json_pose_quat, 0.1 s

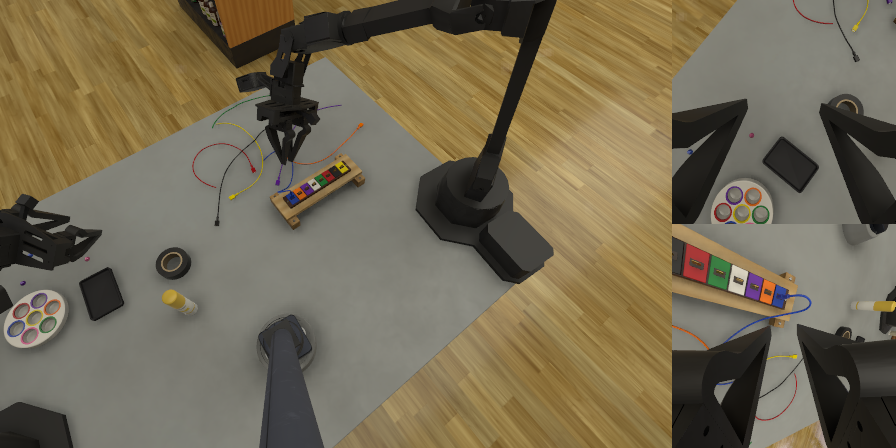R 296 -169 111, -38 43 -82, -36 75 56, 23. L 336 207 128, 35 -44 -83, -80 -59 -2, 66. Camera -107 -33 647, 38 -24 -90, -53 -85 0
{"right": {"position": [0.296, -0.169, 0.111], "rotation": [0.137, 0.234, -0.925, -0.265], "gripper": 0.023}, "left": {"position": [0.336, 0.207, 0.128], "rotation": [0.122, 0.852, -0.433, 0.267], "gripper": 0.066}}

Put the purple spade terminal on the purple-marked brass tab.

{"right": {"position": [0.302, -0.170, 0.108], "rotation": [0.162, 0.030, -0.952, -0.258]}, "left": {"position": [0.337, 0.207, 0.128]}}
